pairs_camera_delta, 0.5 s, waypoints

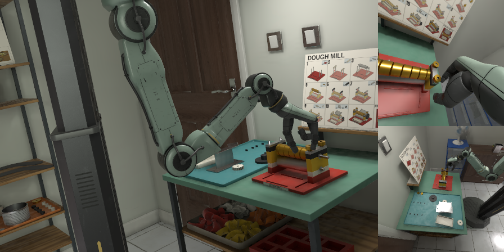R 374 68 1344, 16 97 20, 98 -18 6, 22, tips 20 31 148, 19 90 151, 8 52 89, -13 48 80. Base. Camera 1300, -16 -97 -20

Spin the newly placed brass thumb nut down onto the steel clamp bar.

position x=+0 y=-6 z=+33 rotation rx=-0.7 ry=-4.9 rz=-0.7 grip=-7 thumb thumb_x=+0 thumb_y=+0 thumb_z=+0 index index_x=+2 index_y=-14 index_z=-2 middle middle_x=+0 middle_y=+0 middle_z=+0 ring ring_x=+0 ring_y=+0 ring_z=+0 | base forward=+0 left=+0 turn_left=+0.1
